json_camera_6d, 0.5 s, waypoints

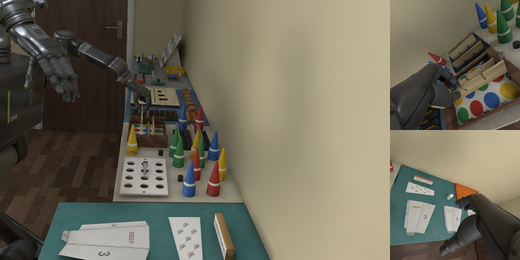R -314 -89 785, -10 92 38, 94 21 -26, 96, tips 15 -12 123, 21 106 124, 4 106 125, -13 107 122, -28 104 102. L -242 -91 1649, -5 90 43, -99 1 -14, 0, tips 15 -40 124, 23 -54 125, 7 -54 125, -10 -43 56, -22 -42 51. Base. Camera 680, 10 -92 -38
{"right": {"position": [-0.314, -0.089, 0.785], "rotation": [0.320, -0.331, 0.888, 0.942, 0.208, -0.262], "gripper": 0.096, "thumb": [0.015, -0.012, 0.123], "index": [0.021, 0.106, 0.124], "middle": [0.004, 0.106, 0.125], "ring": [-0.013, 0.107, 0.122], "little": [-0.028, 0.104, 0.102]}, "left": {"position": [-0.242, -0.091, 1.649], "rotation": [0.133, 0.432, -0.892, -0.990, 0.013, -0.141], "gripper": 0.000, "thumb": [0.015, -0.040, 0.124], "index": [0.023, -0.054, 0.125], "middle": [0.007, -0.054, 0.125], "ring": [-0.010, -0.043, 0.056], "little": [-0.022, -0.042, 0.051]}, "base": [0.000, 0.000, 0.000]}

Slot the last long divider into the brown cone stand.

{"right": {"position": [-0.314, -0.089, 0.785], "rotation": [0.320, -0.331, 0.888, 0.942, 0.209, -0.261], "gripper": 0.096, "thumb": [0.015, -0.012, 0.123], "index": [0.021, 0.106, 0.124], "middle": [0.004, 0.106, 0.125], "ring": [-0.013, 0.107, 0.122], "little": [-0.028, 0.104, 0.102]}, "left": {"position": [-0.241, -0.079, 1.654], "rotation": [0.132, 0.449, -0.883, -0.990, 0.025, -0.136], "gripper": 0.000, "thumb": [0.017, -0.061, 0.115], "index": [0.022, -0.044, 0.120], "middle": [0.006, -0.044, 0.120], "ring": [-0.010, -0.043, 0.056], "little": [-0.021, -0.042, 0.051]}, "base": [0.000, 0.000, 0.000]}
